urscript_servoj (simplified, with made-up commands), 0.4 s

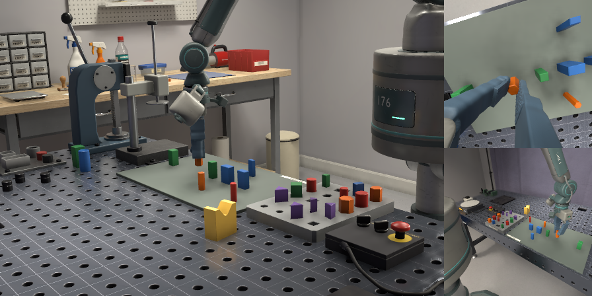R joints 23 65 85 1 30 -5, 597 -237 65, 1 0 -100, 31 95 0, 17. Torso joints 404. Base. Camera 1148 1090 425, -41 -88 -24, -90 43 -4
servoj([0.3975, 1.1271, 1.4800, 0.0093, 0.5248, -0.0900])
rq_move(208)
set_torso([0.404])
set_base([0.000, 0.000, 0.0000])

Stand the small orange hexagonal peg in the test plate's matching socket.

servoj([0.3371, 0.9816, 1.6542, 0.0161, 0.4990, 0.0397])
rq_move(254)
set_base([0.000, 0.000, 0.0002])
